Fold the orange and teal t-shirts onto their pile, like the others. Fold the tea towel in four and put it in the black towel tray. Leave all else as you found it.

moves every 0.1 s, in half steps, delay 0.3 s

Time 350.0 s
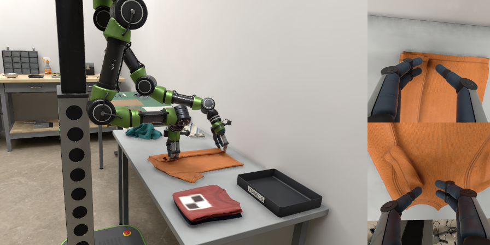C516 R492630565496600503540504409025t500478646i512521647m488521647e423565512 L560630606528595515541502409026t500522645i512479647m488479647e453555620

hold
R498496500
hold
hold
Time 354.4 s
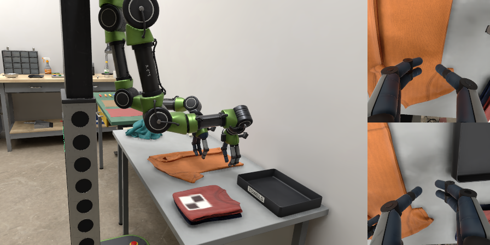C516 R560624542505600502542500409025t500478646i512521647m488521647e478568504 L526624557507600504545500410026t500522645i512479647m488479647e432568597

R559506592 L446506420495492509500
R546510579 L461510428
R530516565500500502500 L478518436
R516520552498500502500 L493522442
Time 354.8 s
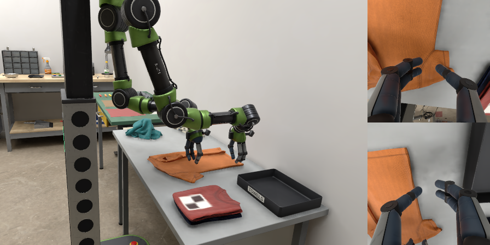C516 R570626556503600501543500410025t500478646i512521647m488521647e492564510 L518625544502600502548501412026t500522645i512479647m488479647e430568595

R510522547 L501522443498500500500
R507524545498500502500 L504524445
R507522541 L504522449
R504516532500500502500 L504516463
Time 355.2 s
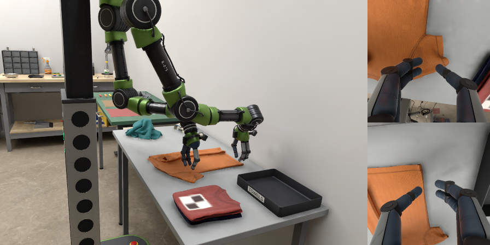C516 R575628566502600501543500410025t500478646i512521647m488521647e502559516 L514628534500600501550501413026t500522645i512479647m488479647e431568593

hold
hold
R496498502500500500500
L496500500
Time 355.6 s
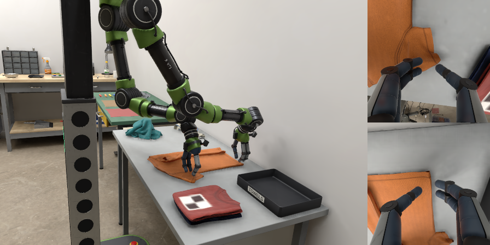C516 R576632572500600500543500410025t500478646i512521647m488521647e507556521 L515632527500600500550501413026t500522645i512479647m488479647e435567590

R498498500
hold
hold
R498506500 L498506498500502500500
R498514502500502500500 L496514497500506500500
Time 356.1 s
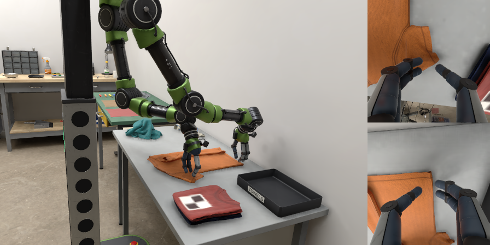C516 R576632573500600500543500410025t500478646i512521647m488521647e507555521 L515632526500600500550500413026t500522645i512479647m488479647e435567589

R498522502500504500500 L495522495500508500500
R500524502 L494526497500508500500
R500526502500504500500 L496526497500508500500
R500524502500504500500 L496524497500508500500
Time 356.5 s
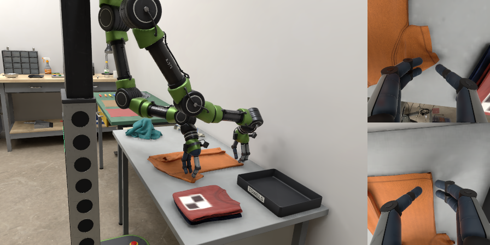C516 R576633573500600500543500410025t500478646i512521647m488521647e508555521 L515633526500600500549500413026t500522645i512479647m488479647e435567589

R500520502 L496520497
R500514502 L496514498
R498510502 L498510498
R496508500 L498508500
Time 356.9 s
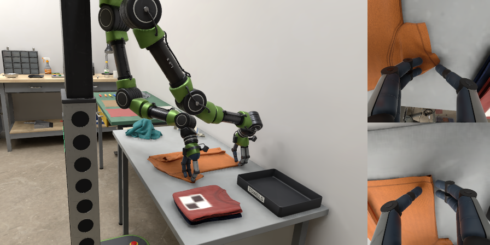C516 R577638573500600500541500409025t500478646i512521647m488521647e510554522 L515637525500600500545501411026t500522645i512479647m488479647e436567588

L498506500
hold
hold
Rt500499500
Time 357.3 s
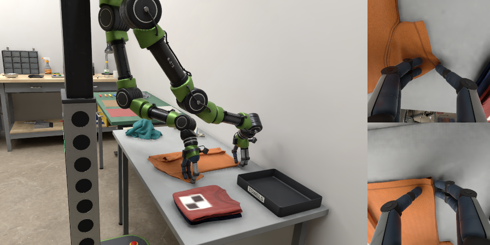C516 R577639573500600500541500409025t500478646i512521647m488521647e511553523 L515639525500600500544501410026t500522645i512479647m488479647e437566588

Li500499500
hold
Rm500499499 Li500500499
R496500502t500503499i500497499m500496499 L496500502t500496499i500504499m500504499
Rt500503500i500497500m500496500 L497500504t500491497i500507498m500507498
R495500505t500501500i500499500m500499500 L495500507t500489496i500508498m500508497
R495500507t500505499i500496499m500497499 Li500507498m500507498
R495500507t500509497i500493498m500493498 L495500507t500495499i500505499m500505499
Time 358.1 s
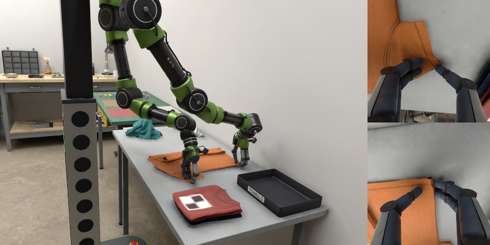C516 R577640573500600500541500409022t500479645i512519646m488519646e511553523 L514640525500600500544501410022t500520645i512481646m488481646e437566588

R495500507t500509497i500492498m500493498 L495498507t500497500
R495498507t500507498m500494498 L495498507i500503500m500503500
R495498507i500495499m500495499 L495498507t500497500i500503500m500503500
R495498507t500503499 L495500507i500503500m500503500
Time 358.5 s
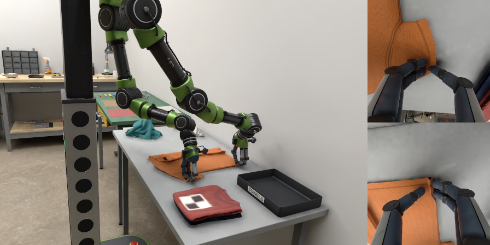C516 R576640574500600500541500409014t500484644i512516645m488515646e511553523 L514640526500600500544500410006t500511642i512488644m488488644e436567588

R495498507t500503500i500497500m500497500 L495500507t500497500i500503500m500503500
Ri500497500m500497500 Lt500497500i500503500m500503500
Rt500503500 Lt500497499
Rt500503499i500497499m500496499 Lt500496499i500504499m500503499
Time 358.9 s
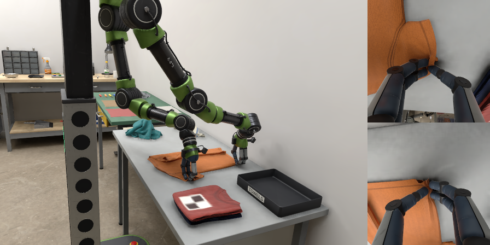C516 R576640575500600500541500409001t500491642i512509644m488509644e511553524 L514640527500600500544500410000t500508642i512492644m488492644e435567589

Rt500504499i500497499 Lm500504499
Rm500496499
Ri500497499 Li500504499
Rt500504499i500496499m500496499 Lt500495498
Rm500495498 Li500505499
hold
Rt500505498i500496499
Lm500504499
hold
Ri500495498
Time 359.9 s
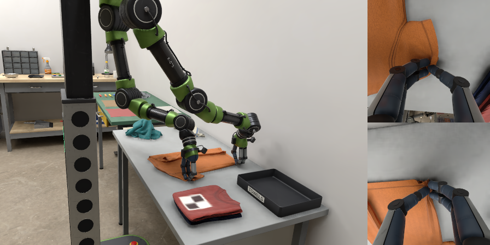C516 R576640576500600500541500409000t500493643i512507645m488507645e510553524 L513640527500600500544500410000t500507643i512493645m488494645e435567589

Rm500495498 Li500505498m500504498
Lt500494498
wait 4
Lm500505499
hold
R496500500 Lm500505498
Li500506498m500505498
hold
hold
R496492502500500496500 L493484511498502498500
R495484505501500494500 L488470522
R493478509501500492500 L484458532496502497500
R491474511501500490500 L482452536
R491474511501500490500 L482450538496502498500
R491474511501500488500 L482450538496502498500
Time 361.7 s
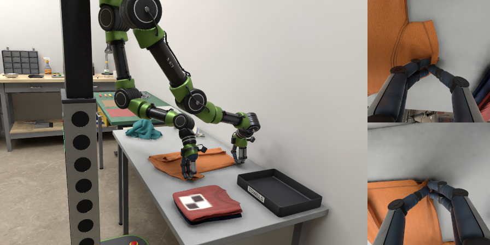C516 R576639576501600500541500409000t500493643i512507645m488507645e509554523 L513638528500600500543500410000t500507643i512494646m488494645e433567591

R493474511501500490500 L482450536496502498500
R491474511501500490500 L482452538496502498500
R491478513501500490500 L479452545494502497500
R488482518499500488500 L474452553492502497500
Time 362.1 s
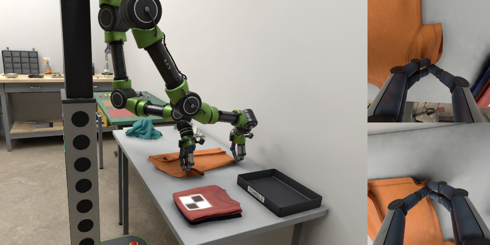C516 R575635577506600501540498409000t500493643i512507645m488507645e504557522 L511631534501600497543497410000t500507643i512494646m488494645e428569595

R488484520499500488500 L471452560491502495500
R486486522499500488500 L469452564491502495500m500505498
R488486522499500490500 L469454564491502495500
R488488522497498490500 L469458564490502497500t500493497
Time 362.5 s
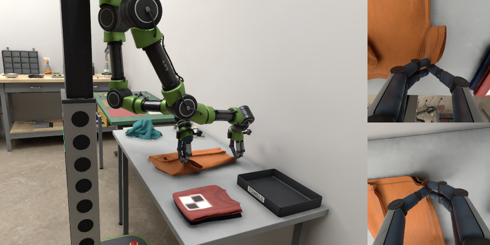C516 R574632579512599501540496409000t500493643i512507645m488507645e500559521 L508623540503600494542493409000t500507643i512494646m488494645e422569599

R488494522497498490500 L469480564490502497500
R488500520495498491500 L471504564488500497500
R488506520495500491500 L471524562488500497500
R486508522495500491500 L471534562488500499500
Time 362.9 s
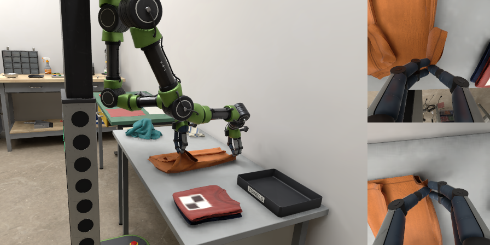C516 R572630583517598500540493409000t500493643i512507645m488507645e497560522 L503616550505599489540487409000t500507643i512494646m488494645e413569603

R488510520495500489500 L471538562488502499500
R488510522495498491500 L471538562488502499500
R490510519495500491500 L472538556490500499500
R490512519 L476538551492500499500
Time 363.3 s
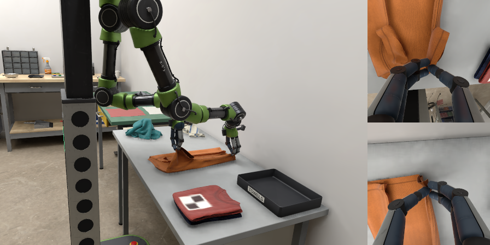C516 R571631586522597497540488409000t500493643i512507645m488507645e495560523 L499618560506598482540481410000t500507643i512494646m488494645e404568604

R490512517497500494500 L477538547492500499500
R490514515 L479540545
R490514515498498496500 L479538543494502501500
R490514515496498497500 L479538543494502501500
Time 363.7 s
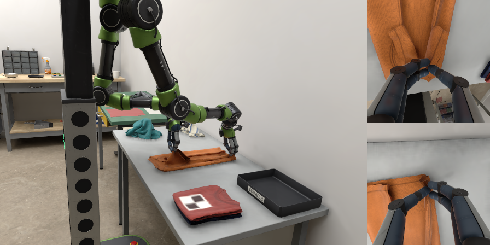C516 R569633589527596495540484410000t500493643i512507645m488507645e494561524 L495624569507597476539475411000t500507643i512494646m488494645e398567602

R492514517496500497500 L479538545494502501500
R492514515496500497500 L479536543494500501500
R493510513 L485528530496500500500
R495504507
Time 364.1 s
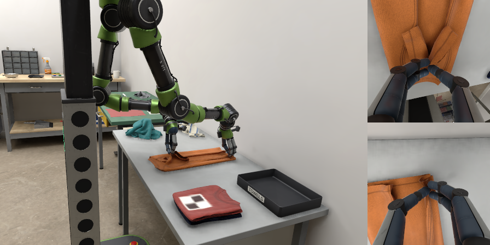C516 R568635592529596493540482410000t500493643i512507645m488507645e494560526 L492630576506596472539472412000t500507643i512494646m488494645e397567599

L495506507
hold
hold
hold
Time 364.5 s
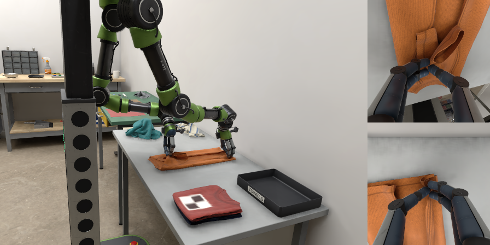C516 R567637594530595491540479411000t500493643i512507645m488507645e494559528 L490635581506595469539469413000t500507643i512494646m488494645e397567597

hold
hold
L500500498
R500498498
hold
L500500498
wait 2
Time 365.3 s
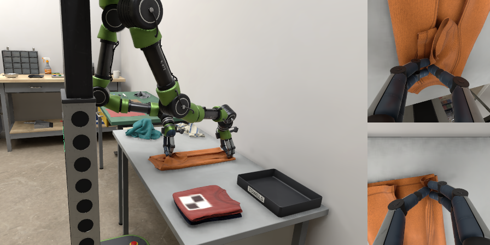C516 R567637594530595491540479411000t500493643i512507645m488507645e494559528 L490635581506595469539470413000t500507643i512494646m488494645e397567597

hold
R501500492502500502500 L500500498502500500500
R504502485504500503500 L500500498504500500500
R508502479505500505500 L500500496508500499500
R510502479507502507500 L498502496510498499500
R510502479507502507500 L498502496510498499500
R508502479507502507500 L498502498510498499500
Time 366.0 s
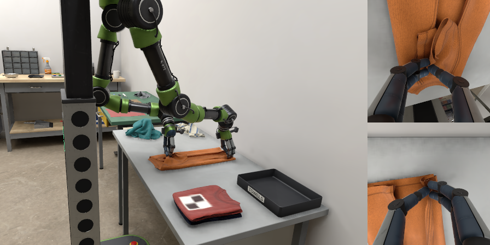C516 R568637593529595492540480410000t500493643i512507645m488507645e494560527 L490635581506595470539470413000t500507643i512494646m488494645e397567597

R506502483 L500500498
L500500498
hold
hold
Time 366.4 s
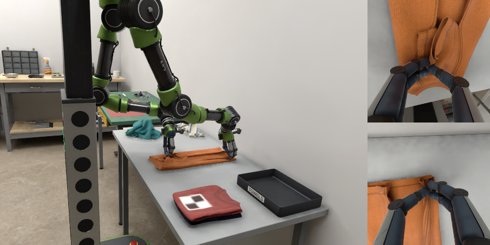C516 R569637590526597495540485409000t500493643i512507645m488507645e495560526 L490636581507597475539474412000t500507643i512494646m488494645e396567598

hold
hold
hold
hold
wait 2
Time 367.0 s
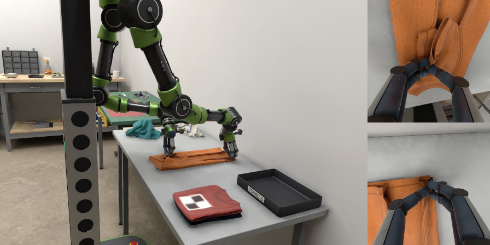C516 R570638589525597496540486409000t500493643i512507645m488507645e496560525 L490636581507597476539476411000t500507643i512494646m488494645e396567598

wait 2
R498498500500500502500t500504499i500497499m500497499 L498500500502500502500t500495498i500505498m500504498
R496498502502500504500t500497500i500503500m500503500 L496498502504500502500t500502500i500498500m500497500
R497498504t500488502i500511501m500511501 L497498504506500503500t500511502i500489501m500488501
R497498504504500503500t500485503i500514502m500514502 L497498506506500503500t500515502i500486501m500485501
R497498504504500503500t500486502i500511501 L495498507508500503500i500488501
R497498504505500505500 L495498505508500503500
R497498504t500498500 L495498505
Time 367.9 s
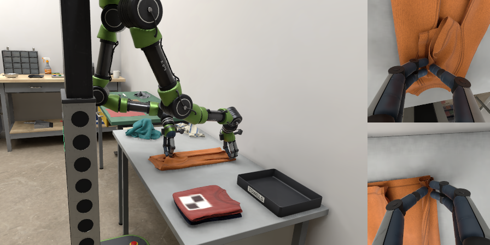C516 R570638589523597497540488409008t500487644i512513646m488512645e496559525 L490636581506597478540478411008t500513645i512488646m488488646e396567598

R495498505503500506500 L497498504506500503500
R495498505504500503500 L497498504506500503500
R495498505504500503500 L497496506508500503500
R495496507 L493494511510500501500
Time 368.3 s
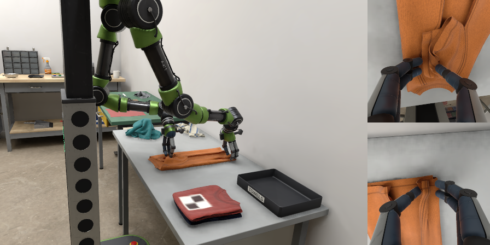C516 R569638590521598499540490409026t500477645i512521646m488521647e497559526 L489636583504598482540482410026t500522646i512479647m488479646e395567598

R493492509 L490490515512500501500
R493490511 L488490520514500500500
R491486511500500502500 L488486520514500500500
R493476505502502504500 L496476519512498501500
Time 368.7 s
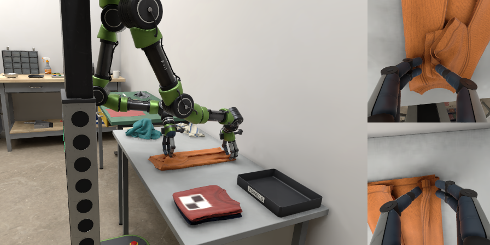C516 R569638591519598501540493409026t500478645i512521646m488521647e497559526 L489635584503599486540486409026t500522646i512479647m488479646e395567599

R494464499505502505500 L504466518510496501500
R495454491507504505500 L512456515508496503500
R494450487507504507500 L514454514508496503500
R494448485507504507500 L514450514508496503500
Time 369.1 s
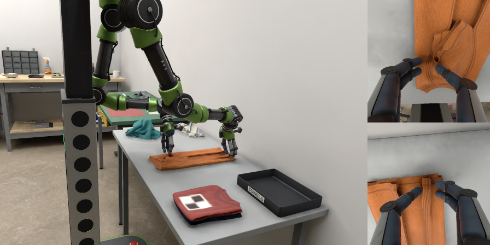C516 R568635593518598501540494409026t500478645i512521646m488521647e497559526 L487633587503600493540493409026t500522646i512479647m488479646e393566599

R496450486505504507500 L512454513508496503500
R497462488 L509464509506496503500
R497478494502502504500
hold
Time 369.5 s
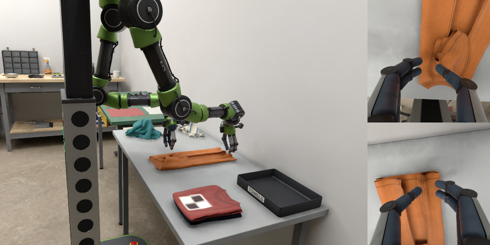C516 R567628591515599505538499408026t500478645i512521646m488521647e495560524 L489626590501600498543497410026t500522646i512479647m488479646e395567599

R498496498
hold
hold
R500498498500510500500 L526500515500490498500
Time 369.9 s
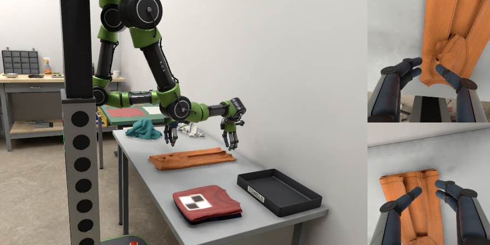C516 R567624591512599506537501407026t500478645i512521646m488521647e495561522 L490622591500600500544500410026t500522646i512479647m488479646e396567599

R502500498500520502500 L552500530500480498500
R504500498500528504500 L576502543502470496500
R506500497503530506500 L584502548502466496500
R505500495503532506500 L587502550502464496500
R503500496502532504500 L587500550501464494500
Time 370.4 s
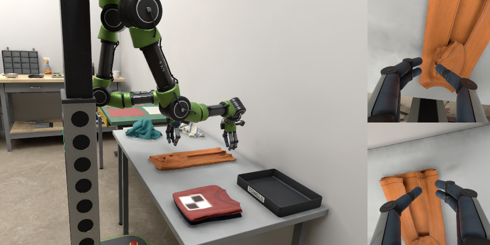C516 R567624590512599505532501405026t500478645i512521646m488521647e495561522 L495622593500600500549500413026t500522646i512479647m488479646e399568599

R503500496502532504500 L587500550501464494500
R503500496500532504500 L587500550501464494500
R503500496501532506500 L589500550501464494500
R503500496501532506500 L589502550502464496500
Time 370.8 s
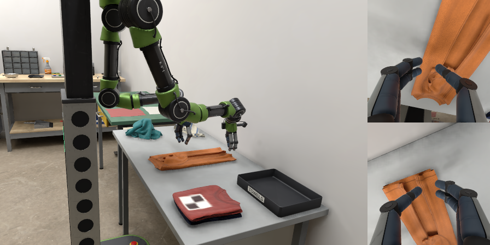C516 R568624590510599504516503401026t500478645i512521646m488521647e494561522 L508623601502600500564499424026t500522646i512479647m488479646e409569600

R505500495502532504500 L589502552502464496500
R503502496502532504500 L586502548502464496500
R506504501500532504500 L581506539502468496500
R505508505500532504500 L578510527500470498500
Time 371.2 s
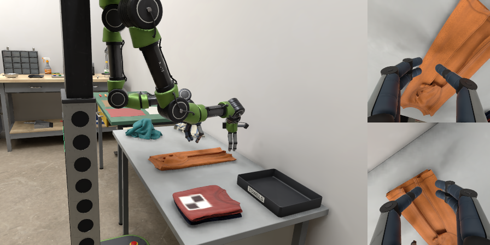C516 R568625589508600503501503400026t500478645i512521646m488521647e493562521 L520623608504600501576497435026t500522646i512479647m488479646e420569601

R505512509498530504500 L575516517498472502500
R505514511498530504500 L574518513498474502500
R507516511498530504500 L574518511498474504500
R505516511498530504500 L572518512498474502500
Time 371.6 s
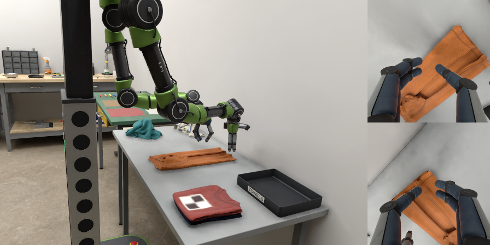C516 R569625589506600503483504401026t500478645i512521646m488521647e492562521 L534624615505600502587497450026t500522646i512479647m488479646e431568604

R505516509498530504500 L572518512498474502500
R505516511500530504500 L572518512496474502500
R505516511500530504500 L572518512497474504500
R505514511500528504500 L568516510498476504500
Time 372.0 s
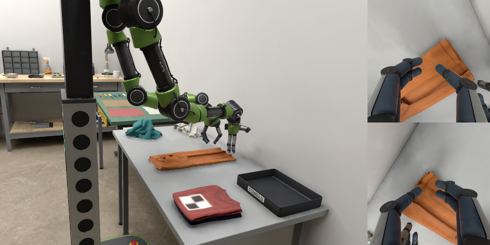C516 R571628591503600501466502406026t500478645i512521646m488521647e493561523 L547628617502600502594498465026t500522646i512479647m488479646e443566606

R503510508498520504500 L549510506498482502500
R500504504500512502500 L529504503
L510500501
hold
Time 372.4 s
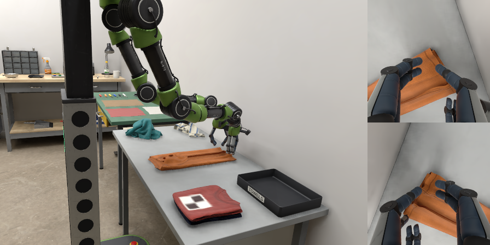C516 R572631593501600500451501413026t500478645i512521646m488521647e495560525 L558631619500600500597500478026t500522646i512479647m488479646e455561608

R498498498
hold
Rt500498500i500503500m500503500 L500500500t500503500i500497500m500498501
R500508500500502500500 L500508500502498500500
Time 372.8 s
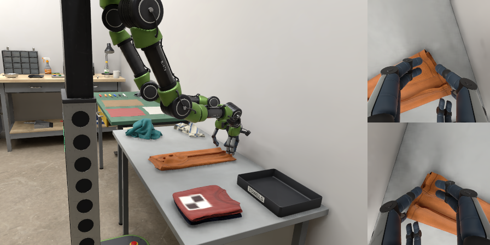C516 R572632593500600500448500414026t500478645i512521646m488521647e495560526 L560631619500600500598500481026t500522646i512479647m488479646e459559608

R500516500500504500500 L500516500500496500500t500502500m500498500
R498522500500506500500 L498522498500494500500
R498524498500506500500 L498524500500494500500
R498526500500506500500 L498526500500494500500
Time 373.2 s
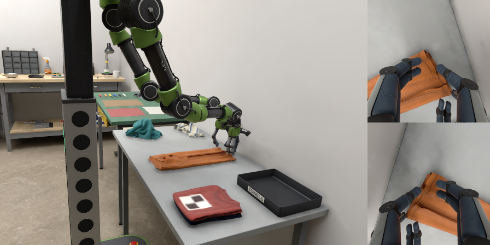C516 R572632593500600500448500415030t500476645i512523646m488523647e495560526 L560632620500600500598500481030t500524646i512477647m488477647e459559608

R498526498500506500500 L498526500500494500500
R498522500 L498522498
R498518498 L498518498
R498512500 L498514498
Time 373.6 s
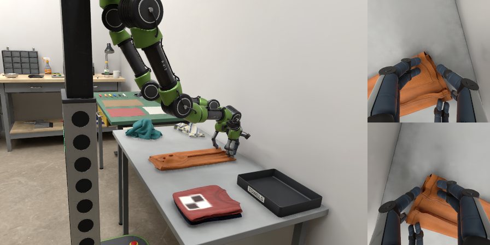C516 R572636594500600500445500416031t500476645i512524646m488524647e496559527 L560636620500600500599500484031t500525646i512476647m488477646e460559608

R498510498 L498510500
L500506500
Li500501499
hold
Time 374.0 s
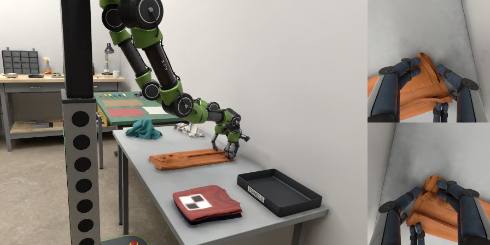C516 R572639594500600500444500417031t500476645i512524646m488524647e497559527 L560639619500600500599500486031t500525646i512476647m488477646e461558608

Ri500500501
hold
Lm500500501
Rt500502500i500498500m500497500 Lt500497500i500503501m500502501
